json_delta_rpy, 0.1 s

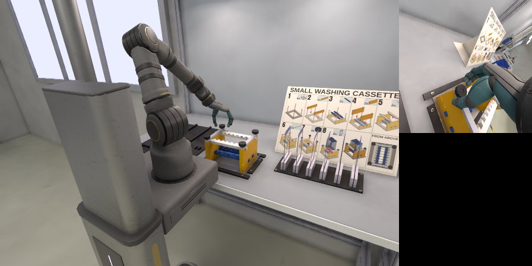R 427 23 128, 0 0 -100, 45 -89 0, 43, tips 13 11 104, 18 67 105, 3 67 105. Base. Camera -394 -447 502, 74 54 -40, 56 -82 -8

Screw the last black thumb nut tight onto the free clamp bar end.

{"arm": {"position": {"x": -0.7, "y": 0.0, "z": 0.3}, "rotation": {"roll": -0.1, "pitch": 0.0, "yaw": 11.2}}}
